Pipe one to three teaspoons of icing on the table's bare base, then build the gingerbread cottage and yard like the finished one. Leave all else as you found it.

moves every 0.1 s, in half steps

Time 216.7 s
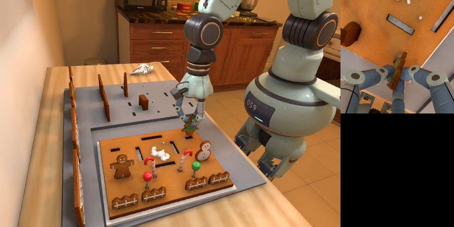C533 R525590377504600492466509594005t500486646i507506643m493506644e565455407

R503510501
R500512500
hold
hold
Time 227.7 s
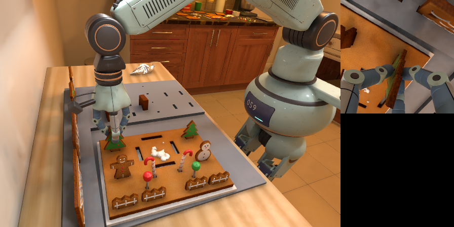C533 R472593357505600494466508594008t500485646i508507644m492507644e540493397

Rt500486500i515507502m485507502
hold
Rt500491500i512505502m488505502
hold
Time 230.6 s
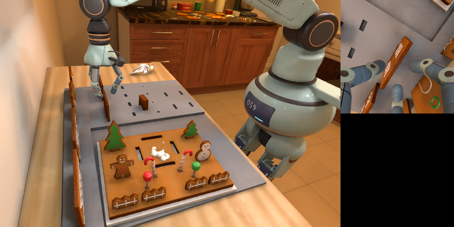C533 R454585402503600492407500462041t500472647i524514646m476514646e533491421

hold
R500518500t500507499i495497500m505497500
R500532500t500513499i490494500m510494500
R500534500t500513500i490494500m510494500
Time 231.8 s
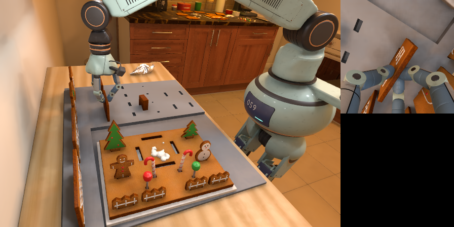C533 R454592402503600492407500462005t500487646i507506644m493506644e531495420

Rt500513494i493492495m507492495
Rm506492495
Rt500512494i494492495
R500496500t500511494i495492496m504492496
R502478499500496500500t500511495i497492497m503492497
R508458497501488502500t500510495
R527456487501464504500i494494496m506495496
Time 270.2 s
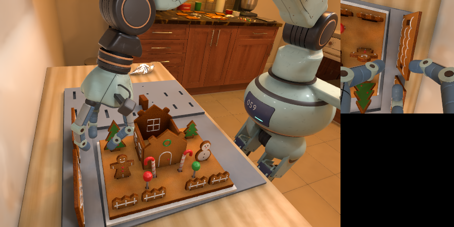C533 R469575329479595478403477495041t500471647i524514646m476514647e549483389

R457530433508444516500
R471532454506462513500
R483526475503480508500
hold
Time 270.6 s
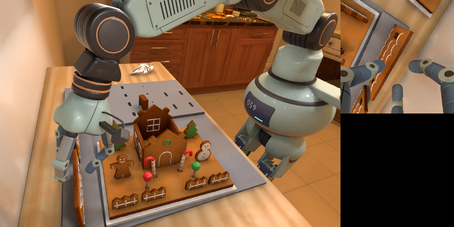C533 R462581318477594476411470464041t500471647i524514646m476514647e544501383

hold
R500500500498500501500
hold
hold
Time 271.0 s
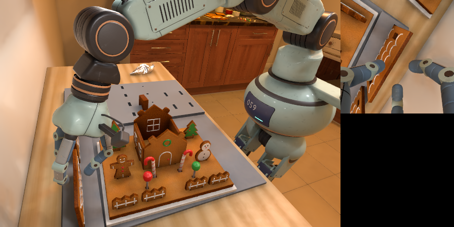C533 R462582318477594475412469464041t500471647i524514646m476514647e544501383

R501518502t500511500i491495501m509494500
R501534502t500513500m510494500
R500538500t500513500i490494500m511494500
R500528500t500503499i496498499m503498499
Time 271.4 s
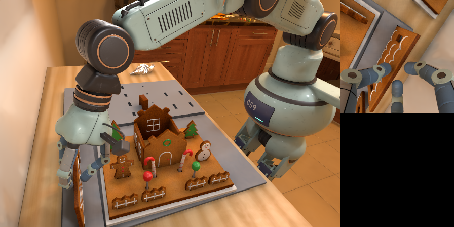C533 R462587318477594476412469464024t500481647i518510647m483510647e544504383

R500514500t500506497i492495496m507496496
Rt500502499i498498499m502498499
Rt500506498i494496497m506496497
Rt500509497i491494496m509495496
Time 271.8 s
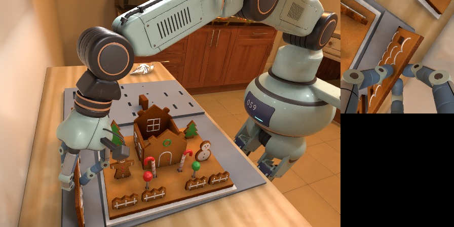C533 R462589318477594475412469464013t500485646i513508646m488507645e544505383

Rt500510496i489493494m511494495
Rm509494496
Rt500509496i494493496m506494497
Rm504494496
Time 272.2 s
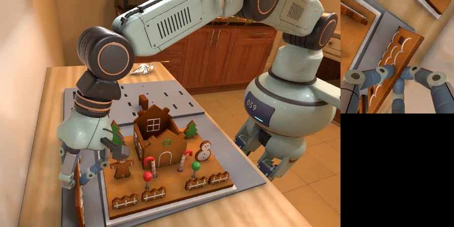C533 R462589318477594475412469464007t500486646i508507644m493507644e544505383

hold
hold
R501480502501498502500i496493497m503493497
R505458504503490508500
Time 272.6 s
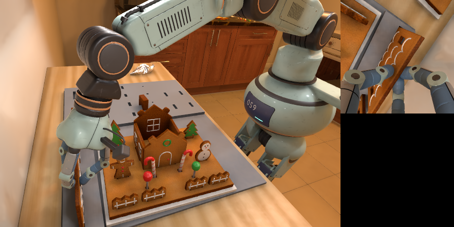C533 R462588318477594476412469464007t500486646i508507644m492506644e544503383

R518444509511470519500
R531444518520452533500t500510495i497492497
R537446523526444538500
R538450525530442538500t500511495i499494498
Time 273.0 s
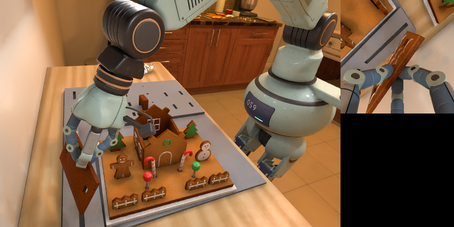C533 R467576322464591478436459435006t500486646i508505644m492505644e552483385

R537454523535442537500
R537456523536444536500
R537458523538444535500t500511494i499494498m502494498
R535462527542444534500
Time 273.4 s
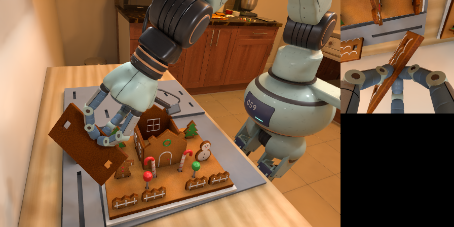C533 R475566327449584481483469407006t500486646i508505644m492505644e562467389

R533468528544446533500
R532472529546448532500
R530478530546450529500
R530482533548450528500i500494498m501494498
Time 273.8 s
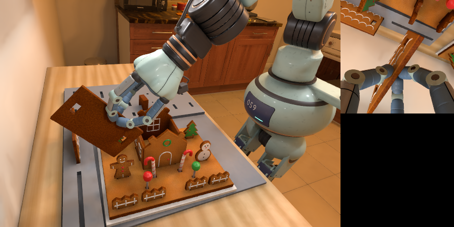C533 R481560333438576484522498402006t500486646i508505644m492505644e570458393

R528488534551450526500
R526494535553450525500
R523500538552450523500
R522506540552450520500t500512494i501495500m500493499
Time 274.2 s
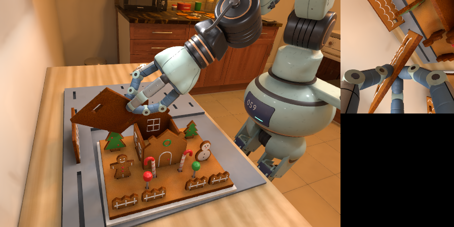C533 R488558342428568486556544429006t500485646i508504643m492505644e575453396

R521512541551454519500
R520516544554454519500
R520518544553454517500
R520522544553454517500
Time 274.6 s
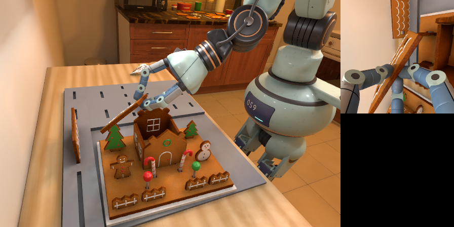C533 R492561350425564485565569469006t500485646i509505644m492505644e576451399

R520528544551454519500
R517532539547458519500
R512538525527474515500
R508538512507488507500
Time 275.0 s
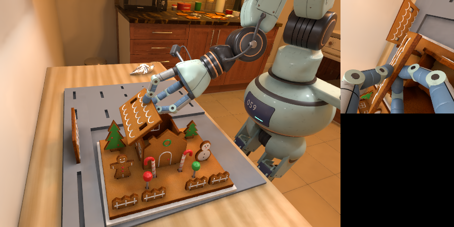C533 R496567359422559482557580517006t500485646i509504644m493505644e573453399

R502524503499496503500
hold
hold
hold
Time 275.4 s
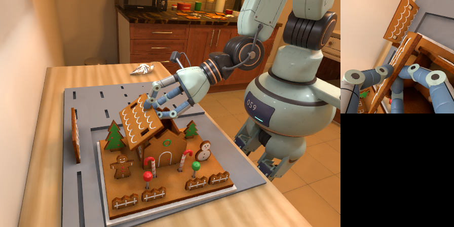C533 R496571360421558480555581519006t500485646i509504644m493505644e571455397

R505504504501500497500
R507510507504500495500
R509514506
R511514505
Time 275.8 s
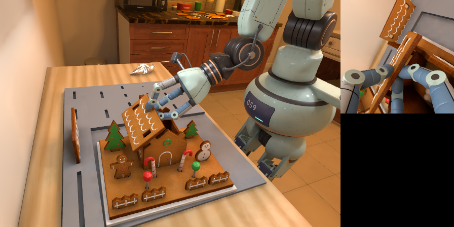C533 R498573361422560481557580520006t500485646i509504644m493505644e571455397

hold
hold
hold
R503502501
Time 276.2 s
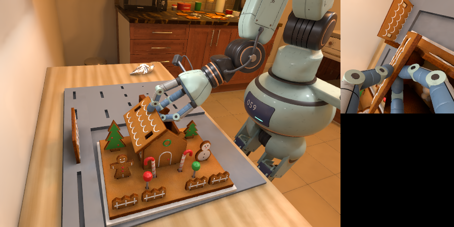C533 R498574361422560481557580520006t500485646i509504644m493505644e571456397

R506506501
R506508501
R506508501
R507508503
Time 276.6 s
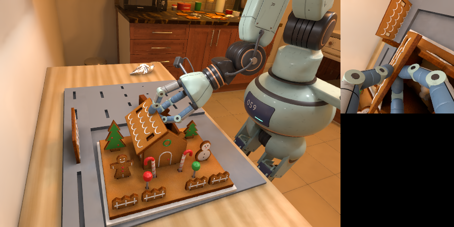C533 R500575362422560481557580520006t500485646i509504644m493505644e570456396

R508508504
R507508503
R506506501
hold
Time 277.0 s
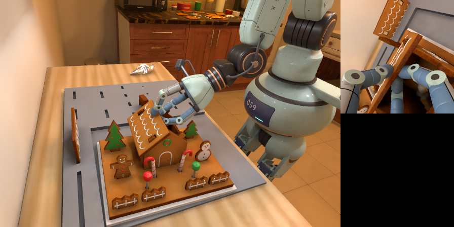C533 R501577362422560481556580520006t500485647i509504644m492504644e570457395

hold
Rt500511494i500497499m500496498
Rt500505498i500499500m500498500
Rt500499500i501500500m499500500
Rt500497500i503502500m497502500
hold
R500500500m498501500
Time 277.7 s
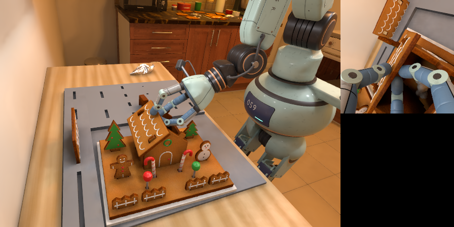C533 R501577362422560481557580520012t500481647i511505644m490505644e570457395

hold
R503498501501500497500
R506494501502500492500
R508488504505500487500
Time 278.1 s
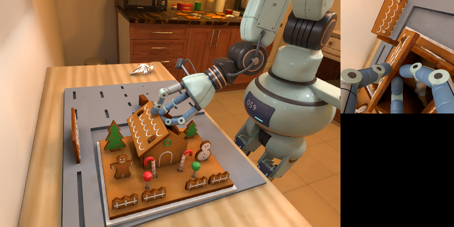C533 R502576362425563482560577521013t500481647i512506644m490506644e570456396

R512484507508500483500
R516480509510502476500t500501500m498501501
R516474509511502473500i501501501m497502501
R511480502505500479500i503502502m496502502
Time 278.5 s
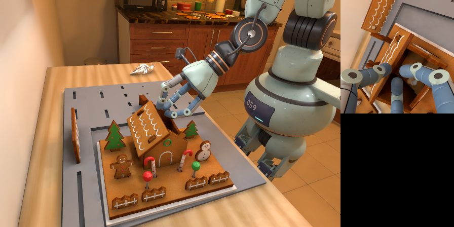C533 R505572364436576487572565526014t500482647i512506644m488507645e576449402

Rm496502502
Ri503502502
Rm498501501
R500498500t500497500i504503501m496503501
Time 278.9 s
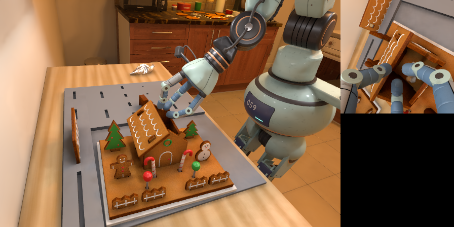C533 R506572364438577487573563526019t500482647i515508647m485508646e577449403

R500482500t500489500i510506500m490506500
R500462500
R496442501496506498500m493504500
R487430502489514495500
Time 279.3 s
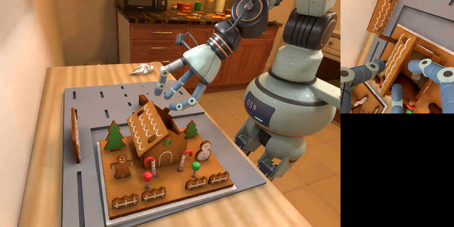C533 R505562364438578487575563522040t500471647i524514646m476514646e582445407

R474434501478528488500
R460448498467544484500
R452472496460556481500
R447494497459562479500
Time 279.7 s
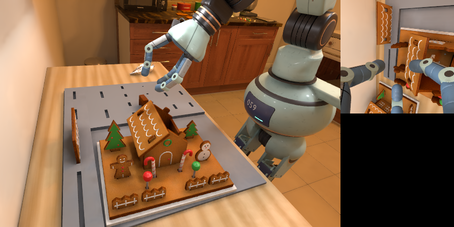C533 R496553363444582488582553479041t500471647i525514646m476514647e583443411

R447512497459562479500
R447522497459564479500
R446524495461566478500
R448526494464566479500
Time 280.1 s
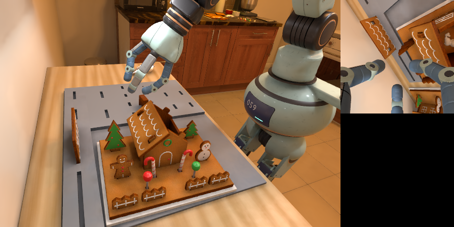C533 R484558362452587489566527430041t500471647i525514646m476514647e573449408

R449528496465566480500
R447528497466566482500
R447528497469566482500
R447526497470568481500
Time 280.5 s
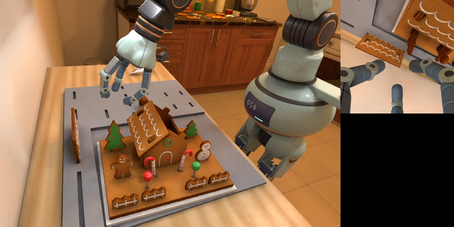C533 R473564361460591490523499403041t500471647i525514646m476514647e563457405

R447526497472568480500
R447526497473568482500
R447528497473570482500
R447528497476572482500
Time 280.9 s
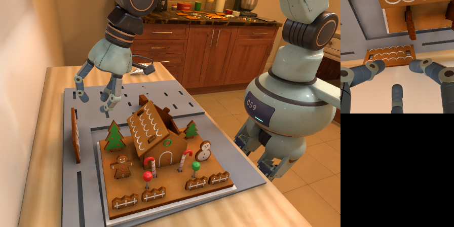C533 R463569361468594490475482405041t500471647i525514646m476514647e552469402

R447528497479570483500
R447528497480570482500
R447532497482572483500
R448536494483572485500
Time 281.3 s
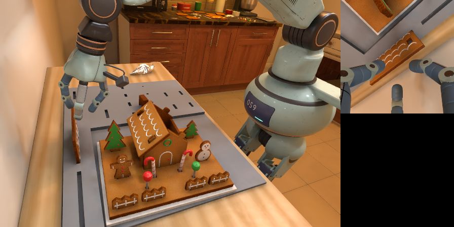C533 R450577360478597492423477441041t500471647i525514646m476514647e541486400

R459536496487558487500
R473532499492538491500
R486520500496520498500
R494508499
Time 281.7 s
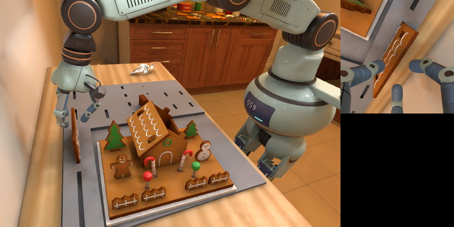C533 R445583360481598492409480464041t500471647i525514646m476514647e535503399

hold
hold
hold
hold
R497516499t500510500i492496500m508495500
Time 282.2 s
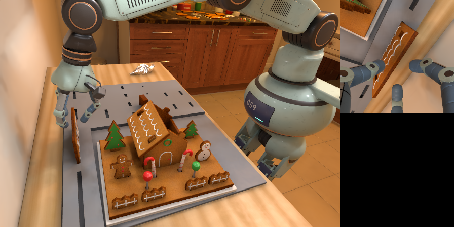C533 R445583359481598492409479463041t500471647i525514646m476514647e535502399

R497532499t500513500i490494500m510494500
R498536501499500498500t500513500i490494500m511494500
R498526501t500502499i497498499m503499499
R500514500t500505498i494497497m506496497
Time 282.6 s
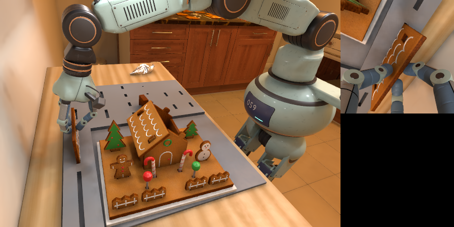C533 R445590360481598492409480463019t500483647i516509646m485509646e534507399

Rt500504500i496498500m504498500
Ri497499501m503498501
Rt500498500i498499501m502499501
Rt500502499i499499499m502498499
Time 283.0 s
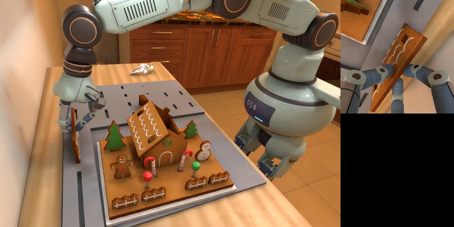C533 R445589359481598492409480463014t500485647i512508647m488508647e534507399

Rt500506497i495496496m506496496
Rt500510496i491494494m510494494
Rt500510495i490494494m510493493
Ri491494495m509493494
hold
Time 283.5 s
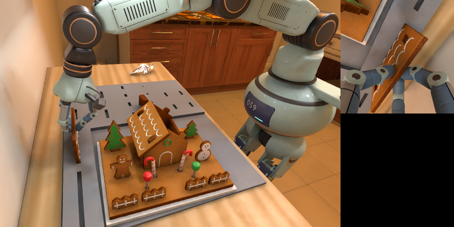C533 R445590359481598492409480463007t500487646i508507644m492507645e534507399

R500496500t500509496
R501478502502500499500
R506458508
R525452529504500492500
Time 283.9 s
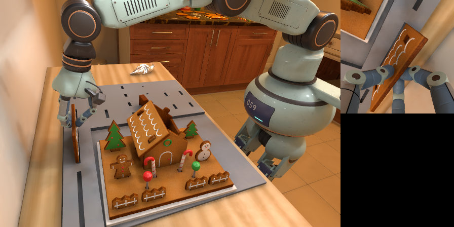C533 R445585360482598492409480463006t500487646i507507644m493506644e535504399

R544456555509502484500
R557464573512502478500
R566472583514502474500
R571476587515502473500
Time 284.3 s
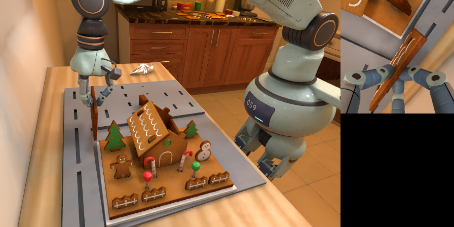C533 R457577375496600500407496463005t500487646i507506643m493506644e538489405

R573478590515502473500
R573478590515502473500
R576478591517504472500
R582476575519504470500t500510495i496495497m505495497
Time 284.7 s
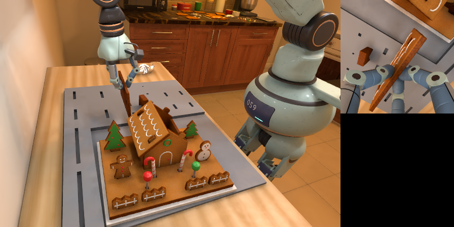C533 R474572394515598511408518466005t500487646i507506643m493506644e542478412

R592474554520502469500
R595476505518502473500
R593478456518502476500
R576482420515502483500
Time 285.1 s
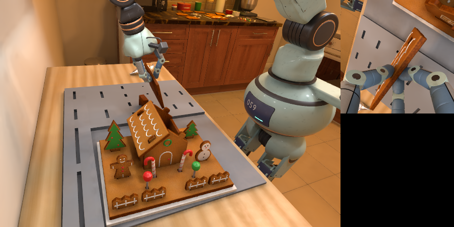C533 R492567399532592522412537470005t500487646i507506643m493506644e547471410

R563486400511502488500
R555490393509500492500
R550492396507500493500i495495497m506494496
R548494403503502493500
